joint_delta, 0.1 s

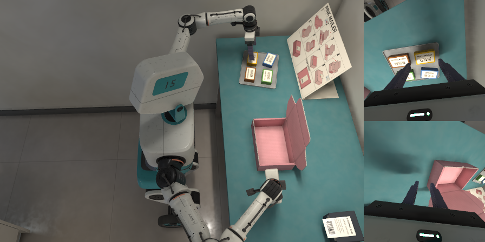R joints 114 65 -109 113 103 -58 46, 489 -204 997, 31 40 -86, -7 91 40, 39. L joints 102 78 -95 79 94 -86 -12, 482 541 972, 20 -5 -98, 23 97 0, 95. Torso joints 346. Base. Camera 149 -613 2329, -4 47 -88, 100 -1 -5

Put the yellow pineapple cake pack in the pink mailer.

L494501498500500508499500 B500500500
